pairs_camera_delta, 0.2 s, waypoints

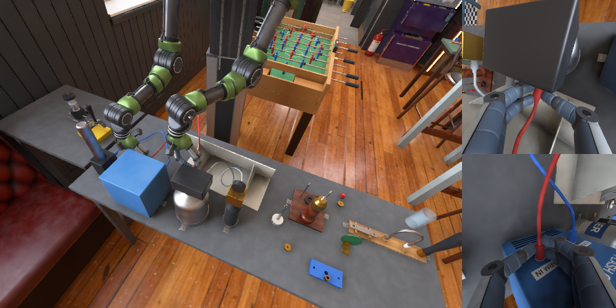R -386 35 930, 43 76 48, 84 -14 -53, 8, tips 0 -12 144, 12 12 145, -12 14 146. L -149 46 802, 32 81 50, -89 8 44, 7, tips 0 11 142, 12 -13 146, -12 -13 146. Base. Camera 862, 10 -64 -76

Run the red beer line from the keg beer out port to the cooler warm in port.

R: position x=+2 y=-1 z=+1 rotation rx=+0.0 ry=-0.1 rz=-0.1 grip=+7 thumb thumb_x=+0 thumb_y=-10 thumb_z=+1 index index_x=+0 index_y=+9 index_z=+1 middle middle_x=+0 middle_y=+8 middle_z=+0 | L: position x=+2 y=-1 z=+2 rotation rx=+0.0 ry=+0.0 rz=-0.1 grip=+2 thumb thumb_x=+0 thumb_y=+9 thumb_z=+3 index index_x=+0 index_y=-7 index_z=+0 middle middle_x=+0 middle_y=-7 middle_z=+0 | base forward=+0 left=+0 turn_left=+0.0
